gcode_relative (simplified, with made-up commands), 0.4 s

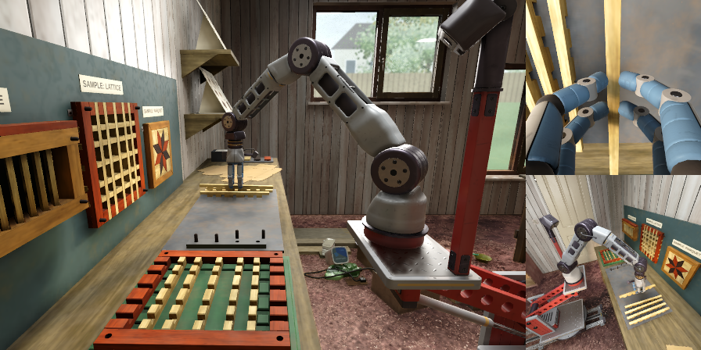R 776 -366 934, 0 0 -100, 0 100 0, 9, tips 19 -12 147, 18 13 147, -18 12 146, -18 -12 146. Camera 657 808 1245, 1 -97 -23, -100 -1 0

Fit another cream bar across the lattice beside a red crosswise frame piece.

G91 G1 X0.1 Y90.4 Z-0.5 A0.0 B0.0 C0.0 S0.0
M100 (index) 0.0 -1.0 -0.5
